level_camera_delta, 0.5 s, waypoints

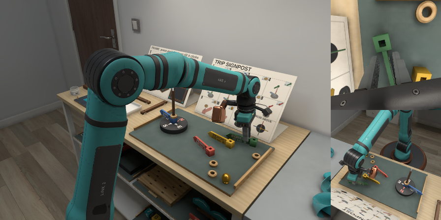R 323 580 834, 12 99 -8, -53 0 -85, 25. Camera 624, -1 47 88, 100 3 0

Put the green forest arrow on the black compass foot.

R500511500500500500500
